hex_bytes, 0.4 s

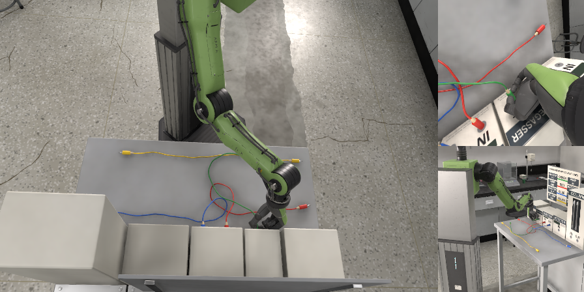R 192 961 223, -58 63 -52, 73 69 2, 3, tips 18 33 107, 19 58 108, 6 45 62, -10 44 55. Base. Camera 1008, 8 88 46, 100 -9 0

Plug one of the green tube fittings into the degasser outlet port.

84380A7E97E97F582CED17FF7EC7FF7FF821800800800800800800800800800800
